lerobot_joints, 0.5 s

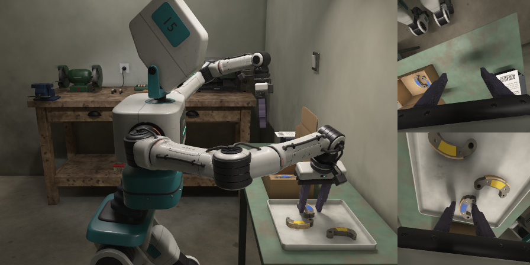R joints 95 42 -91 76 111 -84 -63, 542 -189 884, -4 34 -94, -99 -12 0, 43. L joints 129 54 -107 96 116 -96 31, 455 279 1023, 7 -10 -99, 19 98 -9, 90. Torso joints 260. Base. Camera 254 -1210 1418, -4 96 -28, 100 4 -1
{"right_j1.pos": 95.2, "right_j2.pos": 41.6, "right_j3.pos": -90.6, "right_j4.pos": 76.1, "right_j5.pos": 110.9, "right_j6.pos": -84.0, "right_j7.pos": -62.5, "right_grip.pos": 33, "left_j1.pos": 129.2, "left_j2.pos": 54.3, "left_j3.pos": -107.0, "left_j4.pos": 96.0, "left_j5.pos": 115.7, "left_j6.pos": -96.2, "left_j7.pos": 30.8, "left_grip.pos": 70, "t1.pos": 260.1, "forward.pos": 0.0, "left.pos": 0.0, "turn_left.pos": 0.0}

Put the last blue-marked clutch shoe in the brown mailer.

{"right_j1.pos": 95.2, "right_j2.pos": 41.6, "right_j3.pos": -90.7, "right_j4.pos": 76.1, "right_j5.pos": 110.9, "right_j6.pos": -84.0, "right_j7.pos": -62.6, "right_grip.pos": 0, "left_j1.pos": 129.2, "left_j2.pos": 54.3, "left_j3.pos": -107.0, "left_j4.pos": 96.0, "left_j5.pos": 115.7, "left_j6.pos": -96.2, "left_j7.pos": 30.8, "left_grip.pos": 70, "t1.pos": 260.0, "forward.pos": 0.0, "left.pos": 0.0, "turn_left.pos": 0.0}
